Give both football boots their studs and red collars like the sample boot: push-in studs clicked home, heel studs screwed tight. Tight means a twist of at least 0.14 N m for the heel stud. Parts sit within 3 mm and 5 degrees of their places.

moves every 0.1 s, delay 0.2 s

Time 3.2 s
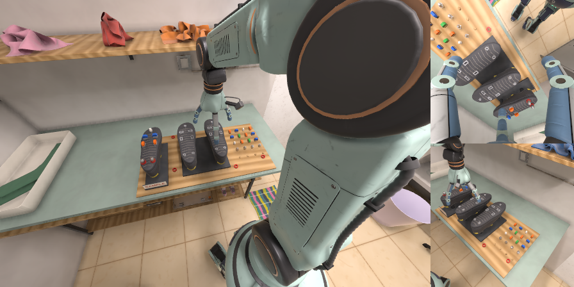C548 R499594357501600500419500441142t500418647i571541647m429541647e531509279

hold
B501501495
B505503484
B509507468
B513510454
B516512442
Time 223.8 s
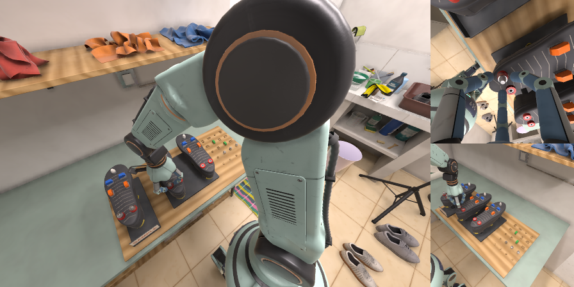C548 R454630317500600500535499594040t500472646i524514646m476514646e514513284

R521490525500481500500
R529495534500477500500
R534499540500474500500
R536502543500472499500
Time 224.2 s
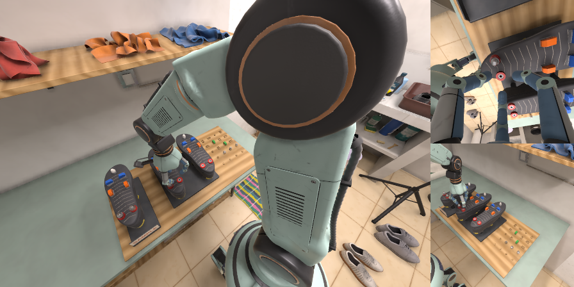C548 R463626327500600500508500600042t500471646i525514647m475515646e519512284

R537503543501471499500
R538505543501469500500
R538507544501468500500
R536509544501467499500
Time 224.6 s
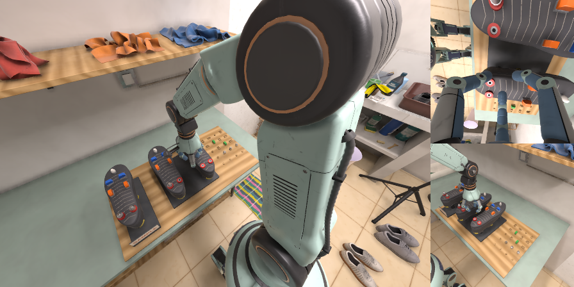C548 R480627346499600499463500593042t500471646i525514647m475515646e521512289

R536513543501467499500
R536516543501467499500
R535520542501467499500
R533524539501468500500
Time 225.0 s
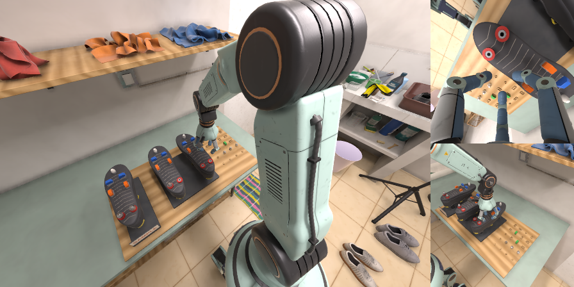C548 R496632364500600499423500563042t500471646i525514647m475515646e522516300

R531531536501470500500
R528537532501472499500
R522543525501474499500
R515545519502476500500
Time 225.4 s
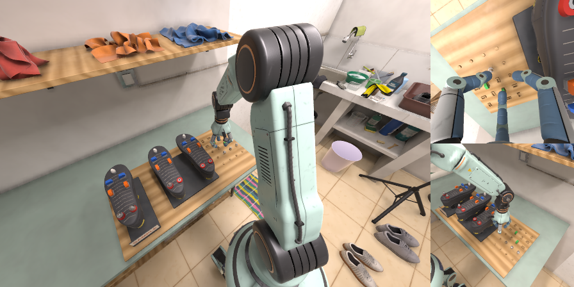C548 R510645380500600499402500522042t500471646i525514647m475515646e523525316

R508539511502480500500
R504532505501485500500
R501520502501492500500
R500511501
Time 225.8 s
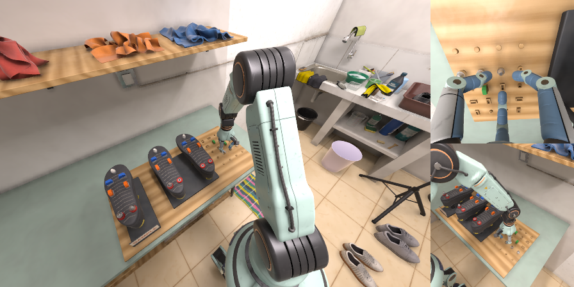C548 R515662386499600499400499491042t500471646i525514647m475515646e523535328

R500505499
hold
R500500500
hold
